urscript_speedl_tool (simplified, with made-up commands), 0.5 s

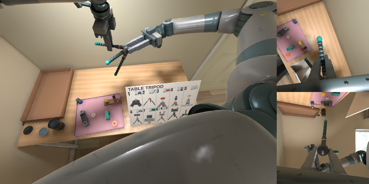R -52 388 474, -86 13 -50, 47 -18 -86, 40. L -148 389 488, -6 98 17, 13 -16 98, 14. Base. Camera 1610, 0 87 49, 100 0 0

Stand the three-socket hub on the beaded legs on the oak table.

right: speedl(in_tool([0.000, 0.000, -0.001, 0.00, 0.00, 0.00]), a=5)
right: rq_move(193)
left: speedl(in_tool([-0.001, 0.001, -0.001, -0.16, 0.01, 0.01]), a=5)
left: rq_move(237)
set_base([0.000, 0.000, 0.000])
